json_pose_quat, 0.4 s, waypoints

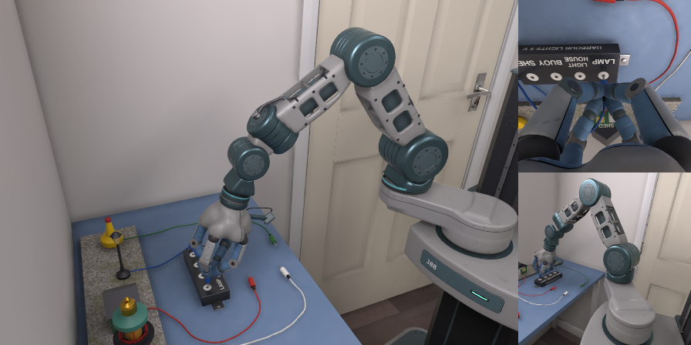R 568 -284 82, 34 -4 -94, 79 55 27, 5, tips 0 -11 157, 9 0 157, 0 13 158, -15 0 158. Camera 881 338 699, -50 -72 -48, -82 57 1
{"arm": {"position": [0.568, -0.284, 0.082], "rotation": [0.163, 0.472, 0.864, 0.066], "gripper": 0.005, "thumb": [0.000, -0.011, 0.157], "index": [0.009, 0.000, 0.157], "middle": [0.000, 0.013, 0.158], "ring": [-0.015, 0.000, 0.158]}}

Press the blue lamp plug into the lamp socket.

{"arm": {"position": [0.569, -0.284, 0.076], "gripper": 0.000, "thumb": [0.000, -0.005, 0.155], "index": [0.000, 0.000, 0.153], "middle": [0.000, 0.004, 0.153], "ring": [-0.005, 0.000, 0.154]}}
